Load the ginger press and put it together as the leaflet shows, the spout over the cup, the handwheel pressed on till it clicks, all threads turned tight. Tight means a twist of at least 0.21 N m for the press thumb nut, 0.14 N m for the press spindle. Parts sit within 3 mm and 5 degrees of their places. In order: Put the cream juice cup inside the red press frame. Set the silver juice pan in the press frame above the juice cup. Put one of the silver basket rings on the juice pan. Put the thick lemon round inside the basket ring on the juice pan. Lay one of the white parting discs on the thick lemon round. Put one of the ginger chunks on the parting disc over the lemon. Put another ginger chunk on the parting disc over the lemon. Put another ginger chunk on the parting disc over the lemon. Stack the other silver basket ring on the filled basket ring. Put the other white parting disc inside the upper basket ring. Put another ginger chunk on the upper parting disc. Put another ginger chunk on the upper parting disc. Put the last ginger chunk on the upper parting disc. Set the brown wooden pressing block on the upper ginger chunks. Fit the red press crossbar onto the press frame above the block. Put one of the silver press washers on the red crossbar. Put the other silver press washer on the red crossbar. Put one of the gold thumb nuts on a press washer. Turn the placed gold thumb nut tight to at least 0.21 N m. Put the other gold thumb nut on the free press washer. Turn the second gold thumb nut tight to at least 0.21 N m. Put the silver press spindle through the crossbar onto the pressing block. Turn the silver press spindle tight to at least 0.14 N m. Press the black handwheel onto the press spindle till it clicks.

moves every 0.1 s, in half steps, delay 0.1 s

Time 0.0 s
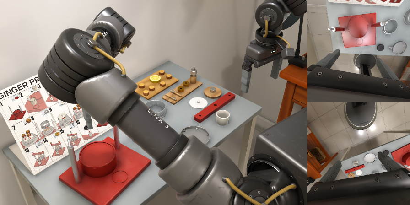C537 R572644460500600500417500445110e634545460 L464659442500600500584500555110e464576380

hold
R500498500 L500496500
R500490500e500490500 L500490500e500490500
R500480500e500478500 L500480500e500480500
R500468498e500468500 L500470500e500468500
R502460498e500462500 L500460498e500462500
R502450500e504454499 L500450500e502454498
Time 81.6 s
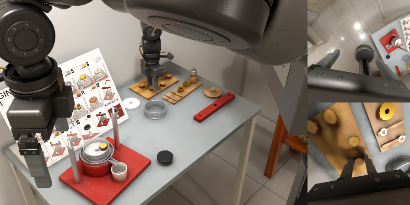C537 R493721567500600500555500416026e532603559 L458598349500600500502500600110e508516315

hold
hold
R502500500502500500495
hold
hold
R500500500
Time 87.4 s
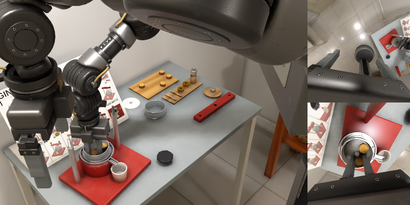C537 R447702451500600500599500486025e488599482 L458598349500600500502500600110e508516314

R500500500500500500505
hold
hold
hold
hold
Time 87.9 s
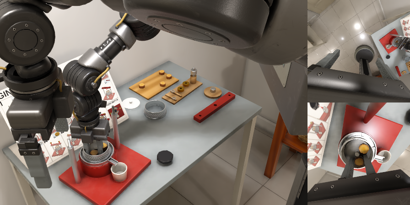C537 R447702451500600500599500486030e489600481 L458598349500600500502500600110e508516314

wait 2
R500480500
R501458504
R499436520500496502500
R501430543498494500500
R497438575498494500500
R497458599500494498508
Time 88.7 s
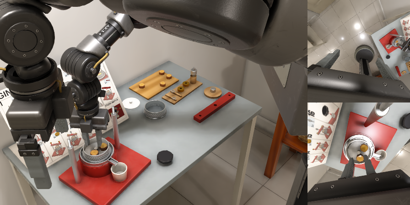C537 R447692455499600500599501489030e486592490 L457599349500600500502500600110e508516314

R499476615500492498500e513468593
R503488616500492500500e515474590
R512492618500492500500
R523494615500492500500
R533496613500492500500
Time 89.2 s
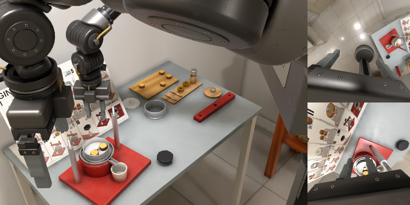C537 R447685481500600500600500495038e489585513 L457598349500600500502500600110e508516315

R544500609500492500500
R555502605500492500500
R562502602500492500500e552482590
R566502599500492498500e560482587
R569502597500494498500e561490581
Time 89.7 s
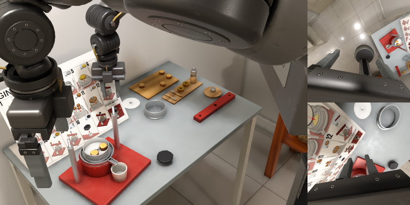C537 R459685508499600500600501502038e501581537 L458598349500600500502500600110e508516314

R571502597500494500500e567490580
R569502597500492500500
R567502597500492500500
R569504597500492500500
R567502597500492500500
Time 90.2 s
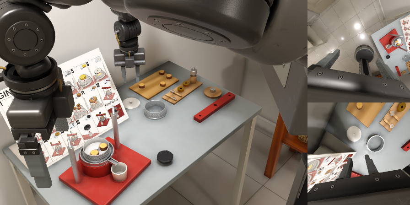C537 R476686532500600500600500508038e517578556 L458598349500600500502500600110e508516314

R569502597500492498500
R569504597500494498500
R567506595500494500500
R567514595500492500500
R565528592500492500500
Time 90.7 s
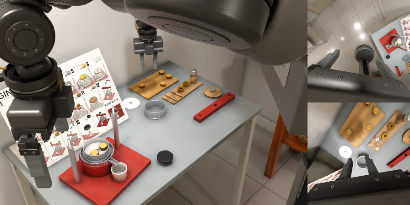C537 R492687555500600500599500514038e537577569 L458598349500600500502500600110e508516314

R556554578500492500500
R542576562500492500500
R526588539500494500500
R513584520500494500500
R505566507
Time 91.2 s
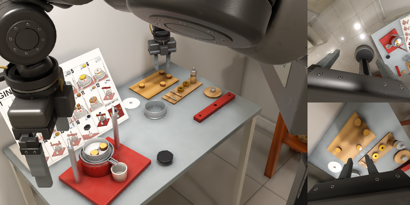C537 R504701573500600499598500521038e544583571 L458598349500600500502500600110e508516314

R502542500
R500520498502500502500
hold
hold
R500500500
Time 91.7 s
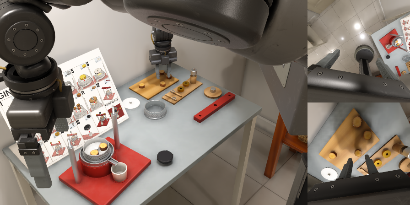C537 R505711574500600500597500523038e540590568 L458598349500600500502500600110e508516315

hold
R498508500
R498518500
R498532498
R500542500
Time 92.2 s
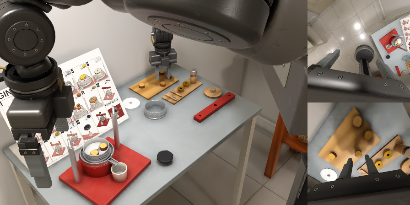C537 R505713574500600500597500523038e540591568 L458598349500600500502500600110e508516315

R498542498
R500534500
R500522500
hold
hold
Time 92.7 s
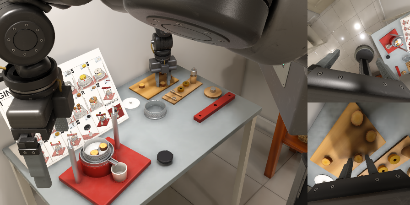C537 R505721574500600500597500523038e537598564 L457598349500600500502500600110e508516314

hold
R500500500500500500483
hold
hold
hold
R500498498
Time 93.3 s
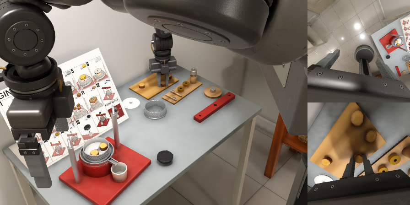C537 R505721574500600500597500523024e537598564 L458598349500600500502500600110e508516315

hold
R500498500500500500496
hold
hold
R500482500
R500460500
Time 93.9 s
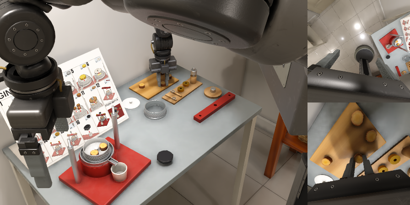C537 R505721573500600500597500523024e537598564 L458598349500600500502500600110e508516315

R500430500500496500500
R502410500500492500500
R500396498500488500500
R495390495500486498500
R480390484500486498500
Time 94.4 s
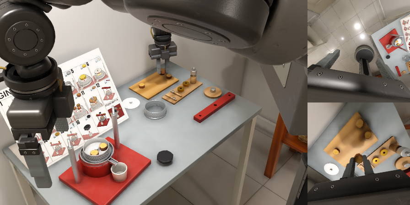C537 R504701573499600500596501528024e544586570 L458598349500600500502500600110e508516315

R462398473498486498500
R440420459498486498500
R422444446500486498500
R411468436500486500500
R407482429500486500500
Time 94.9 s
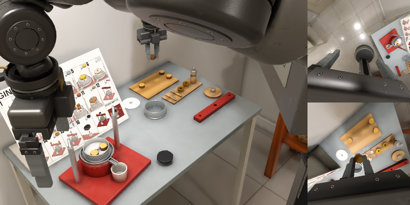C537 R492681565500600500592500539024e543576571 L458598349500600500502500600110e508516315

R414492420500486500500
R424496412500486500500
R437498406500486500500
R444498399500486500500
R451500392500486500500e436504447
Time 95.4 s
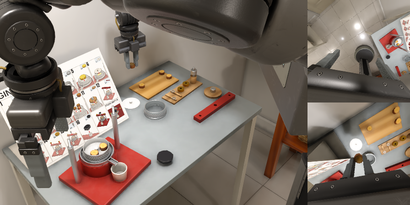C537 R473680544500600500587500550024e523577561 L458598349500600500502500600110e508516315

R460502390500486500500e435502442
R464504388500486500500
R466502389500486500500
R467502387500486500500
R465502386500486502500
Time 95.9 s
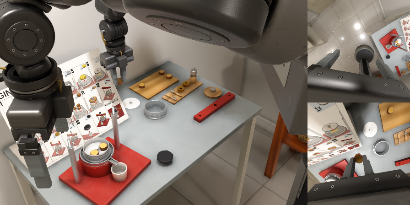C537 R463680517500600500580499560024e508579546 L458598349500600500502500600110e508516314

R464502388500486502500
R466502391500486500500
R466502389500486500500e450504410
R466502389500486500500e453504405
R465504386500486500500e460504400
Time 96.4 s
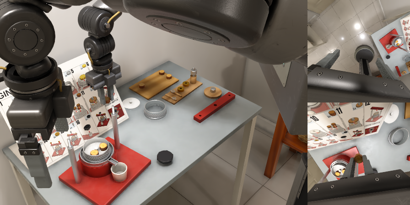C537 R454681490500600500572500569024e495581527 L458598349500600500502500600110e508516314

R466506389500486500500
R467518393500486502500
R469530397500486502500
R475548421500488500500
R483558446500490500500
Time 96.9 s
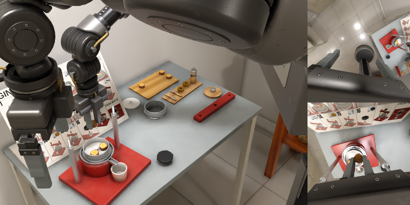C537 R446685464500600500563500577024e486585501 L458598349500600500502500600110e508516315

R492556474
R498540489
R500520500
hold
R500500502
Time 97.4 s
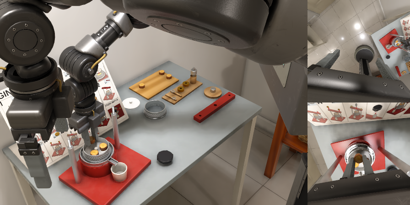C537 R444695458500600500561500579024e487593488 L458598349500600500502500600110e508516314

hold
hold
R500502500
R500506502
R500510500
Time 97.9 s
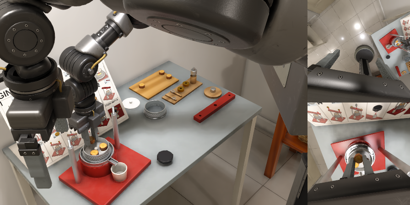C537 R444696458500600500561500579024e487594488 L458598349500600500502500600110e508516314

R500510500
R500512500
R500512500
R500512500
R500510498
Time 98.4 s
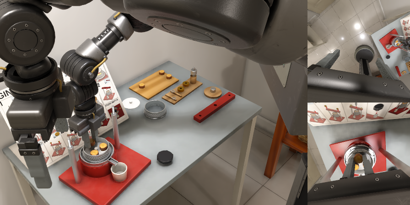C537 R444698459500600500561500579024e487596487 L458598349500600500502500600110e508516314

R500510500
R500510500
R500512500
R500512500
hold
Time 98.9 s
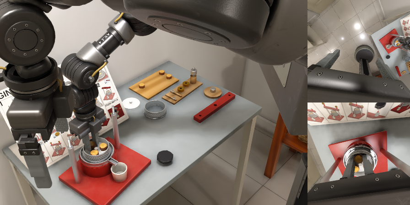C537 R444701458500600500561500579024e488598485 L458598349500600500502500600110e508516314

R502504500
R502502500500500500510
R502500500500500500506
hold
hold
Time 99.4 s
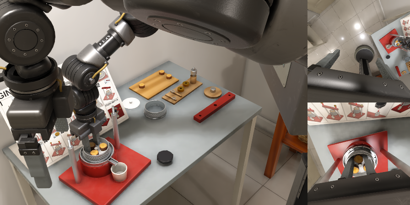C537 R444702459500600500561500579030e488599484 L458598349500600500502500600110e508516314

R500500500
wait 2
R500480500
R500458500
R499426504
R501408508
R498396524
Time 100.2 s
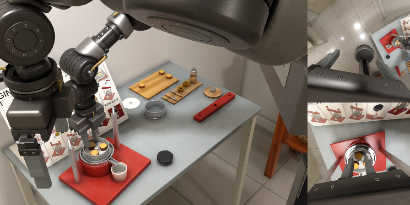C537 R444695459500600500561500579030e487593488 L457598349500600500502500600110e508516314

R499400542498500500540e495422566
R496418572498504500540
R500446597500508498540
R511472613500510498540
R527486614500510500540
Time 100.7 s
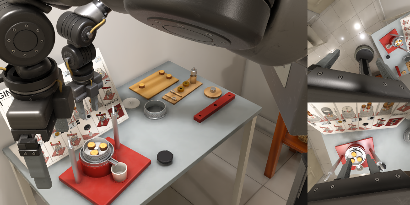C537 R444674472500600500563500578051e486577506 L458598349500600500502500600110e508516314

R548496610500510500539
R564498598500510500500
R580502589500510500500
R588502582500510500500
R592504579500510498500
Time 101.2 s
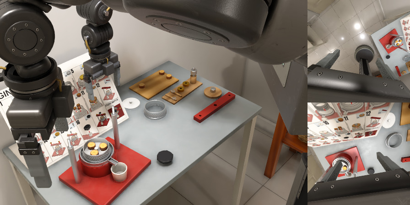C537 R456672497499600500569501572105e497575532 L457598349500600500502500600110e508516314

R592504577500510498500e568494587
R593506575500510498500e573496581
R593508575500512500500e582496581
R591516574498512500500
R587530572500510498500
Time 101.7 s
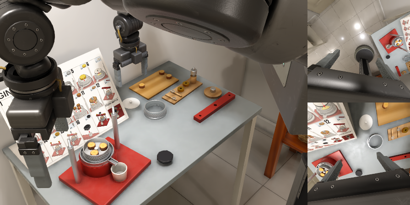C537 R478673516499600500575500566105e515575554 L457598349500600500502500600110e508516314

R573556559500510498500
R557584546500510500500
R535604530500510500500
R520612516500510500500e496556487
R506606503500510500500
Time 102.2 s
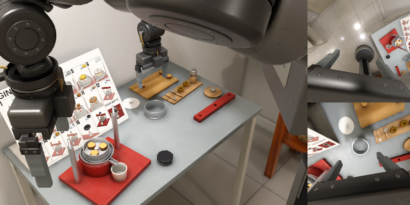C537 R495689529500600500581500559105e529582564 L458598349500600500502500600110e508516314

R500592500500508500500
R500568500
R500544500
R500522500
hold
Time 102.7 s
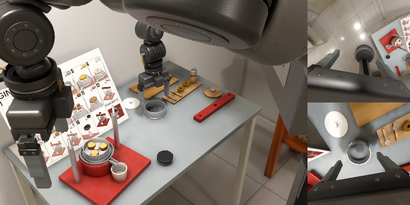C537 R496709530501600500584500554105e526594558 L457598349500600500502500600110e508516314

hold
hold
hold
R500512500
R502528500
R502542500
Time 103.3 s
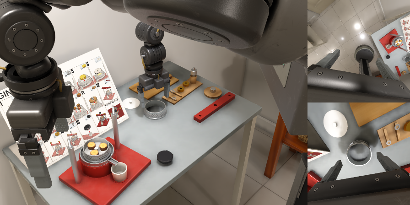C537 R495711530500600500584500554105e525595558 L458598349500600500502500600110e508516314

R500544500
R500538500
R502528500
R500516500
hold
